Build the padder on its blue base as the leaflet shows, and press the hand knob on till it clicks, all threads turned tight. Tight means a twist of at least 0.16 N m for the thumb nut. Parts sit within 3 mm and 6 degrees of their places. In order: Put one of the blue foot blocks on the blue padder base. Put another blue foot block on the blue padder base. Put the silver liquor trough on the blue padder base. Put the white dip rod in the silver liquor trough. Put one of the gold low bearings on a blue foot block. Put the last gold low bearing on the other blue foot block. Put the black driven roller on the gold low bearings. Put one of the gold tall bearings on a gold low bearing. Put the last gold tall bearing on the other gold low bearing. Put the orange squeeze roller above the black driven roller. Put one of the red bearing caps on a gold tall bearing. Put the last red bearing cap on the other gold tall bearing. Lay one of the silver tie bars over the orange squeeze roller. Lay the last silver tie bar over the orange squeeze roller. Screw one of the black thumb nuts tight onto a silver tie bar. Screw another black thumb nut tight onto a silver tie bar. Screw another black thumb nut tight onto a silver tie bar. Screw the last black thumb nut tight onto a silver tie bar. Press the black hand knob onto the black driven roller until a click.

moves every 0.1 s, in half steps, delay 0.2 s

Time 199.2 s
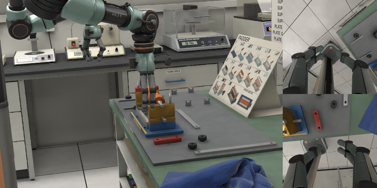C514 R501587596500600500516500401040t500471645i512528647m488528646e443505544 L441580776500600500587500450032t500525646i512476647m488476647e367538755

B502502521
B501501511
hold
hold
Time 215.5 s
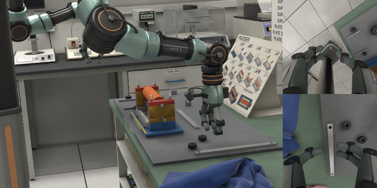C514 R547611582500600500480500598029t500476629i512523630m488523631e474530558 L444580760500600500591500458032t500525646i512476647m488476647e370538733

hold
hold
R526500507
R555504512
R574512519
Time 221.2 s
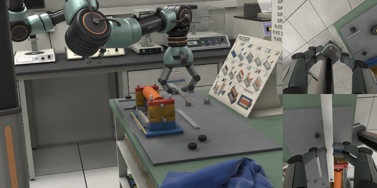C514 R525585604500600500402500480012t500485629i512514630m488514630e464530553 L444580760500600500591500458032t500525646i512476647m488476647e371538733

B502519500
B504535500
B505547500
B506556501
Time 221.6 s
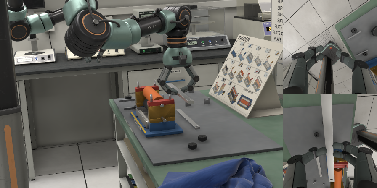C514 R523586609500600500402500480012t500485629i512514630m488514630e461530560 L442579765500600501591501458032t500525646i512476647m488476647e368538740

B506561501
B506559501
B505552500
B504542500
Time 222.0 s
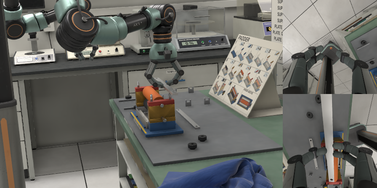C514 R513585632500600500402500480012t500485629i512514630m488514630e454531577 L431580788500600500591500458032t500525646i512476647m488476647e360538757

B503530500
B502514500
hold
hold
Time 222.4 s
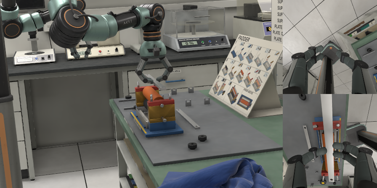C514 R507585647500600499402500480012t500485629i512514630m488514630e446530594 L425580803500600500591500458032t500525646i512476647m488476647e353538774

hold
hold
hold
R493508512
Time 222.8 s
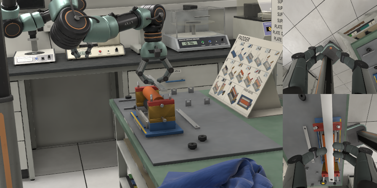C514 R507586645500600500402500480012t500485629i512514630m488514630e446530595 L426579801500600500591500458032t500525646i512476647m488476647e352538775

R492522514
R493520508
R497506501
hold
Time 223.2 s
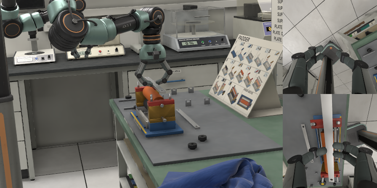C514 R506588648500600500402500480012t500485629i512514630m488514630e444532598 L425580802500600500591500458032t500525646i512476647m488476647e352538775

hold
hold
hold
hold
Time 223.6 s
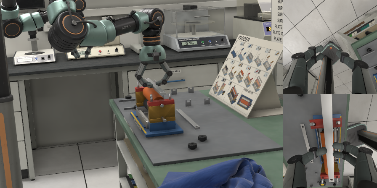C514 R506589648500600500402500480012t500485629i512514630m488514630e444533599 L425580802500600500591500458032t500525646i512476647m488476647e352538775

hold
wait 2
L498498499
R497498496
hold
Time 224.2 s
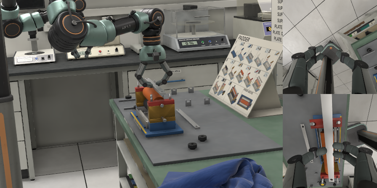C514 R506589648500600500402500480012t500485629i512514630m488514630e444533599 L425580802500600500591500458032t500525646i512476647m488476647e352538775

hold
hold
R488498514
R478500531
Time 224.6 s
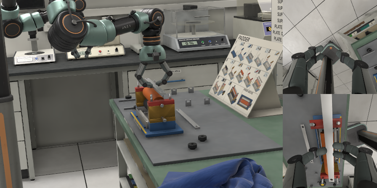C514 R506589647500600500402500480012t500485629i512514630m488514630e444533598 L425580802500600500591500458032t500525646i512476647m488476647e352538775

R467502546501500498500
R465502551
R467502546
R475500532
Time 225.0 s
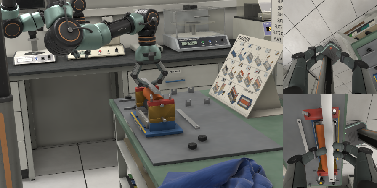C514 R501590656501600500402501480012t500485629i512514630m488514630e437539608 L425580802500600500591500458032t500525646i512476647m488476647e353538775

R486502517
R495506504
R498510499
R499508497
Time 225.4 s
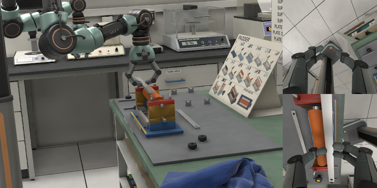C514 R497590661501600500402501480012t500485629i512514630m488514630e433542614 L425580802500600500591500458032t500525646i512476647m488476647e353538775

R498508499
R498510499
hold
hold
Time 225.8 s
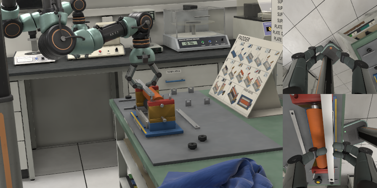C514 R497593661501600500402501480012t500485629i512514630m488514630e432542615 L425580802500600500591500458032t500525646i512476647m488476647e353538775

hold
R499506497
R497514496t500515489i500488494
R497514498
R498510499
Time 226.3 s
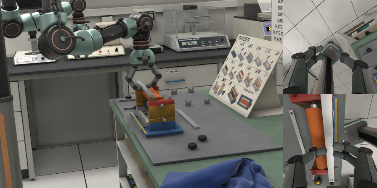C514 R498594660501600500402501480012t500485629i512514630m488514630e432542615 L425580802500600500591500458032t500525646i512476647m488476647e353538775

R498506499
hold
R498504499500500500500
hold
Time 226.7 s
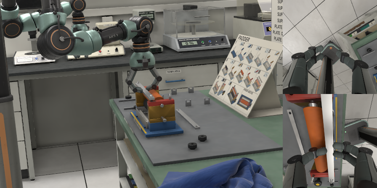C514 R497596661501600500402501480012t500485628i512514630m488514630e431543616 L425580802500600500591500458032t500525646i512476647m488476647e353538775

hold
R497502501
hold
R496500500
hold
R495502497
R496502495
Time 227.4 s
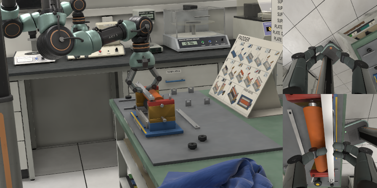C514 R497596661501600500402501480012t500485628i512514630m488514630e431543616 L425580802500600500591500458032t500525646i512476647m488476647e353538775

R497502494
R498502495
R500502496
R502500497
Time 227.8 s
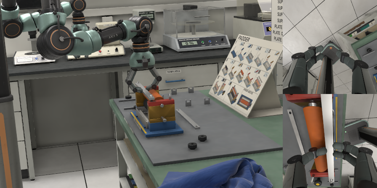C514 R497596661501600500402502480012t500485628i512514630m488514630e431543615 L425580802500600500591500458032t500525646i512476647m488476647e352538775

R501500498
R500500500
hold
R497502498
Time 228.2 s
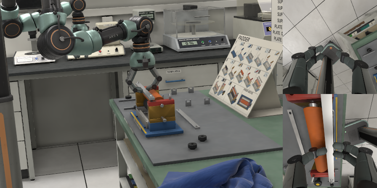C514 R498596660501600500402501480012t500485628i512514630m488514630e431543616 L425580802500600500591500458032t500525646i512476647m488476647e352538775

hold
R497502498
hold
hold
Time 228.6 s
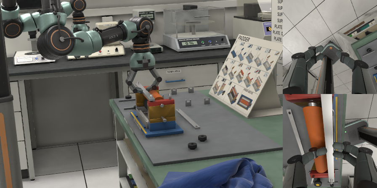C514 R497596661501600500402501480012t500485628i512514630m488514630e431543616 L425580802500600500591500458032t500525646i512476647m488476647e353538775

hold
Rt500508495i500494497m500493497
Rt500499500i500499500m500499500
Rt500498500i500501500m500501500
Rt500497500i500503500m500503500
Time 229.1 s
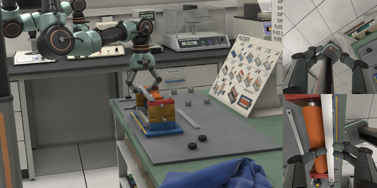C514 R497597661501600500402501480012t500485628i512514630m488514630e431543616 L425580802500600500591500458032t500525646i512476647m488476647e352538775

Rt500496500i500505500m500505500
Rt500493500i500507500m500507500
Ri500506500m500506500
Rt500497501
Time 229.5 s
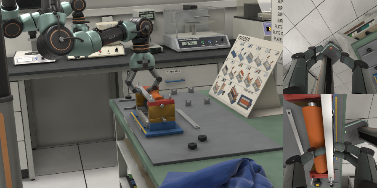C514 R497597660501600500402501480021t500480628i512518630m488518630e431543616 L425580802500600500591500458032t500525646i512476647m488476647e353538775

Rt500499501
hold
R498498499
R498496499
R498480499
R500454500
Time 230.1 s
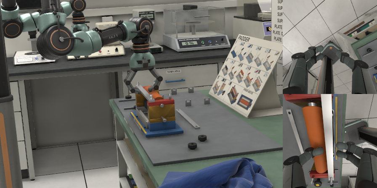C514 R497596660501600500402501480028t500477629i512522630m488522630e431543616 L425580802500600500591500458032t500525646i512476647m488476647e353538775

R505448503500512500500
R511464509500534500500
R519484515500554500500
R525494521500570500500
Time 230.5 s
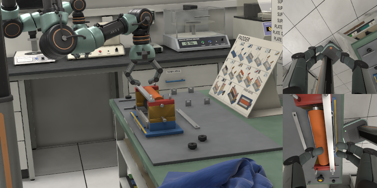C514 R498588661501600500401501486028t500476629i512522630m488522630e433542615 L425580802500600500591500458032t500525646i512476647m488476647e353538775

R529498523500578500500
R529498523500580500500
R529498523500580500500
R529498523500580500500
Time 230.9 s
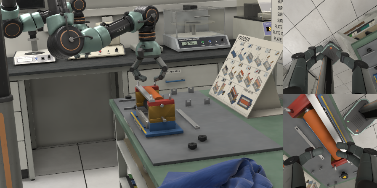C514 R504587666501600499407501537028t500476629i512522630m488522630e438544622 L425580802500600500591500458032t500525646i512476647m488476647e353538775

R529498523501578498500
R529498523501580498500
R529498523500580500500
R529498523500578500500
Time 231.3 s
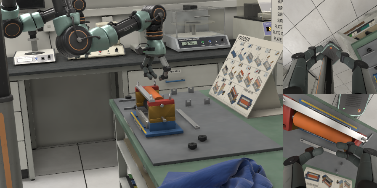C514 R511587672501600499450501587028t500476629i512522630m488522630e444544631 L425580802500600500591500458032t500525646i512476647m488476647e352538775

R530498524501582498500
R530500524501582498500
R529500523501582498500
R529498523501580498500
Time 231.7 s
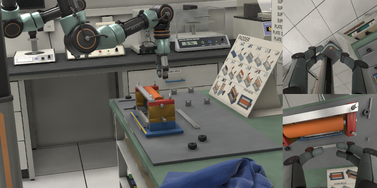C514 R517587676500600499499501600028t500476629i512522630m488522630e448544637 L425580802500600500591500458032t500525646i512476647m488476647e352538775

R529498521501578498500
R529500523500580500500
R529504523500580500500
R529506523501580498500
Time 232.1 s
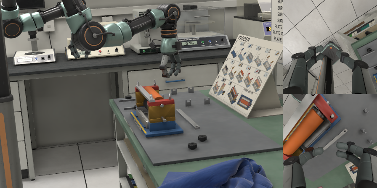C514 R523588681500600499555501584028t500476629i512522630m488522630e454542643 L425580802500600500591500458032t500525646i512476647m488476647e352538775

R528514520501578498500
R526526519501572498500
R521550516501558498500
R510576508501532498500
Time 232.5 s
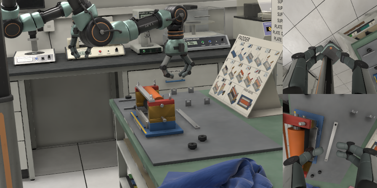C514 R530590686500600499592501540028t500476629i512522630m488522630e459539648 L425580802500600500591500458032t500525646i512476647m488476647e352538775

R502584501501512498500
R498578499
R498550499
R498520499
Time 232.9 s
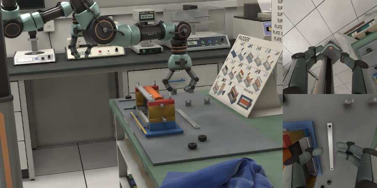C514 R532608688500600499598500520028t500476629i512522630m488522630e462538652 L425580802500600500591500458032t500525646i512476647m488476647e352538775

hold
hold
R499498497
hold
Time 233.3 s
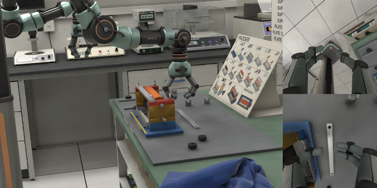C514 R532611688500600500598500520028t500476629i512522630m488522630e462538652 L425580802500600500591500458032t500525646i512476647m488476647e352538775

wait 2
R505500471
R512504442
R514512421
R514520421
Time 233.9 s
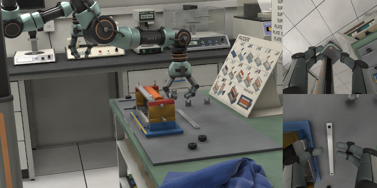C514 R532611687500600500598500520028t500476629i512522630m488522630e462538651 L425580802500600500591500458032t500525646i512476647m488476647e352538775

R509542443
R504560472
R499556493
R499540502
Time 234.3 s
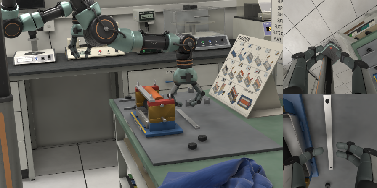C514 R536616672500600500598500520028t500476629i512522630m488522630e464538642 L425580802500600500591500458032t500525646i512476647m488476647e352538775

R499526502
R497518498
R497510498
hold
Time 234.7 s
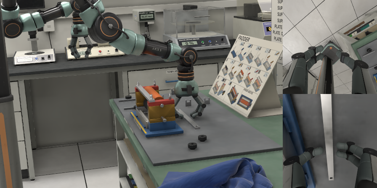C514 R536626671500600500598500520028t500476629i512522630m488522630e467536645 L425580802500600500591500458032t500525646i512476647m488476647e352538775

Ri500500501
Rm500500501
Rt500505501i500497501m500497501
Ri500496501m500496501
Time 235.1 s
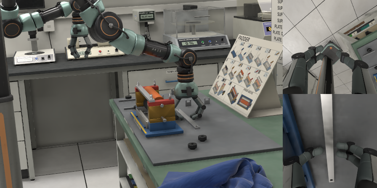C514 R536627671501600500598500520028t500476629i512522630m488522630e468535645 L425580802500600500591500458032t500525646i512476647m488476647e352538775

R497502498i500495500m500495500
Rt500503500i500495500m500495500
Rt500503500i500495500m500495500
Ri500495500m500495500
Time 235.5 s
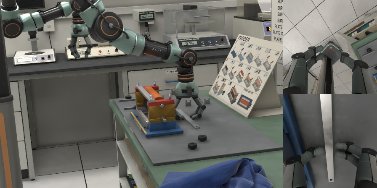C514 R536627671500600500598500520021t500480629i512519630m488519631e468536645 L425580802500600500591500458032t500525646i512476647m488476647e352538775

Rt500503500i500495500m500495500
Rt500503500i500498500m500498500
Rt500502499i500498499m500498499
Rt500508495i500494496m500493496
Rt500513491i500489493m500489493
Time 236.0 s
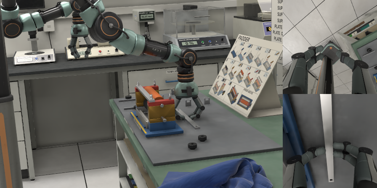C514 R536627671500600500598500520015t500482630i512515631m488515631e468536645 L425580802500600500591500458032t500525646i512476647m488476647e352538775

Rt500514491i500488493m500488493
R497496498t500514492i500487494m500487494
R497472498
R498440499
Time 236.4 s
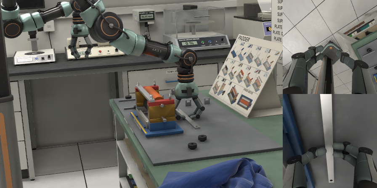C514 R536627671500600500598500520012t500484628i512514629m488514629e468536645 L425580802500600500591500458032t500525646i512476647m488476647e352538775

R499410497i500488494
R498398499
R498390499
R497390501
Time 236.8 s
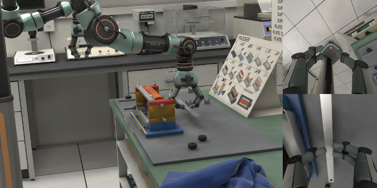C514 R536614671501600500598499520012t500484629i512513630m488513630e464538641 L425580802500600500591500458032t500525646i512476647m488476647e352538775

R484404507
R466424515
R436448528
R418472537
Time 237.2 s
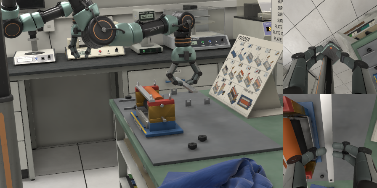C514 R534593672501600500598499520012t500484629i512513630m488513630e462539637 L425580802500600500591500458032t500525646i512476647m488476647e352538775

R421494534
R441506527
R472508514
R491504504
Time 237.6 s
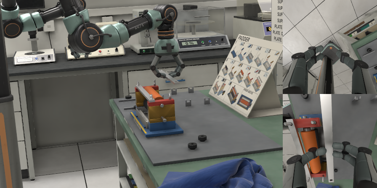C514 R519588679501600500598499520012t500484629i512513630m488513630e451543640 L425580802500600500591500458032t500525646i512476647m488476647e352538775

hold
hold
hold
hold
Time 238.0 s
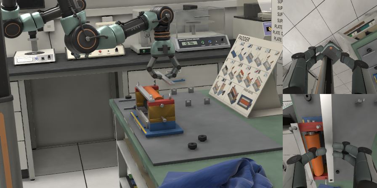C514 R517589680500600500598500520012t500484629i512513630m488513630e448544642 L426580802500600500591500458032t500525646i512476647m488476647e352538775

hold
R498498499
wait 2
R496498479
R491500458
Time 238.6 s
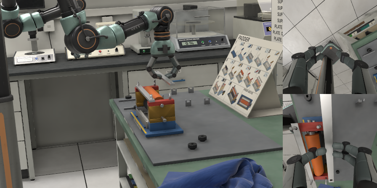C514 R516589680500600500598500520012t500484629i512513630m488513630e448544642 L425580802500600500591500458032t500525646i512476647m488476647e352538775

R487502440499500502500
R488502436
R490502440
R493502455502500501500
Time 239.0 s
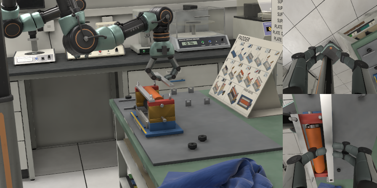C514 R515589674500600499598500520012t500484629i512513630m488513630e447544634 L425580802500600500591500458032t500525646i512476647m488476647e352538775

R494502474
R496504491
R497506501
R497510501
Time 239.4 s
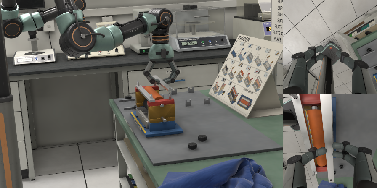C514 R514590664499600500598501520012t500484629i512513630m488513630e447542622 L425580802500600500591500458032t500525646i512476647m488476647e352538775

R498510499
R497510498
hold
R498500499
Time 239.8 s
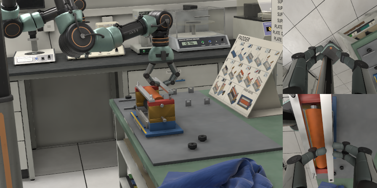C514 R514593664499600500598501520012t500484629i512513630m488513630e446542623 L425580802500600500591500458032t500525646i512476647m488476647e352538775

hold
hold
R498506499
R498514499
R498514499
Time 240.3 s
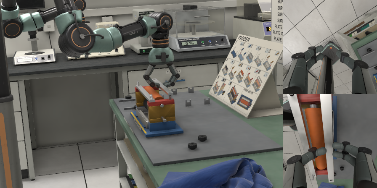C514 R514594664499600500598501520012t500484629i512513630m488513630e446542623 L425580802500600500591500458032t500525646i512476647m488476647e352538775

R499510497
hold
hold
R498498499
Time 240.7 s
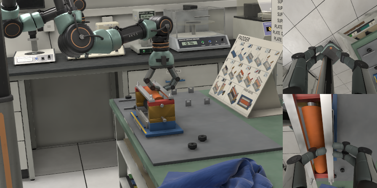C514 R514597664499600500598501520012t500484629i512513630m488513630e446543623 L425580802500600500591500458032t500525646i512476647m488476647e352538775

hold
Rt500511494i500491495m500490495
Rt500504498i500497498m500496498
Rt500499500i500501500m500501500
Rt500498500i500502500m500502500
Rt500497500i500503500m500503500
Rm500503500
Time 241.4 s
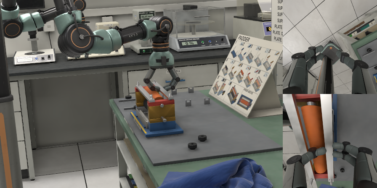C514 R514597664499600500598501520014t500483629i512514630m488513630e446543623 L425580802500600500591500458032t500525646i512476647m488476647e352538775

Rt500499500i500503500m500503500
hold
R498498499m500502500
R498496499
